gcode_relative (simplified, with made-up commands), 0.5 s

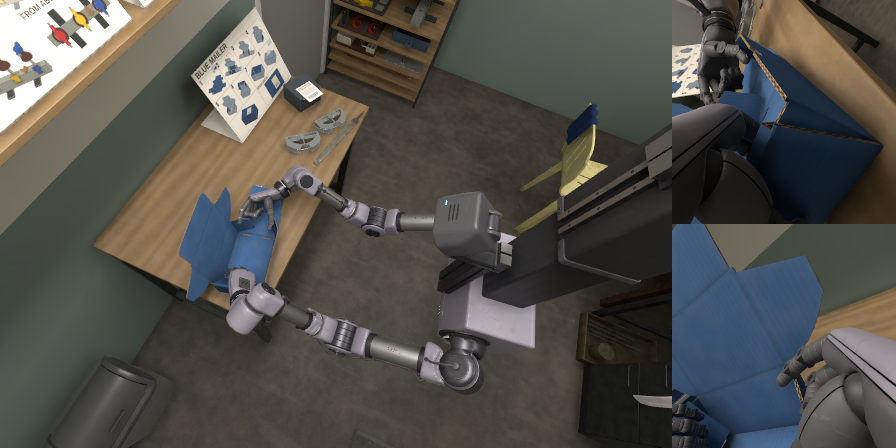R 720 -52 901, -6 94 -33, 99 9 7, 57, tips 6 -6 122, 24 89 126, 5 43 74, -11 40 66, -27 37 59. L 699 152 862, 50 3 -87, -7 100 0, 36, tips 14 -20 123, 23 -73 125, 5 -70 124, -12 -66 122, -32 -67 109. Base. Camera 429 355 1940, 3 -43 -90, -96 -27 10

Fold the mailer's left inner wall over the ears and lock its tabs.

T1 G91 G1 X6.3 Y1.0 Z1.1 A-0.2 B-0.7 C0.2 S39.7
T1 M100 (thumb) 10.5 10.5 3.7
T1 M100 (index) -0.4 0.6 0.1
T1 M100 (middle) 0.0 0.0 -1.5
T1 M100 (ring) 0.0 -1.0 -0.5
T1 M100 (little) 0.0 0.0 -1.9
T2 G91 G1 X0.0 Y0.0 Z0.0 A0.0 B0.0 C0.0 S12.7
T2 M100 (thumb) 1.4 -17.4 -2.9
T2 M100 (index) -1.2 6.7 -2.0
T2 M100 (middle) 0.0 2.4 -0.4
T2 M100 (ring) -0.4 -0.9 -1.0
T2 M100 (little) 0.2 -1.0 0.0
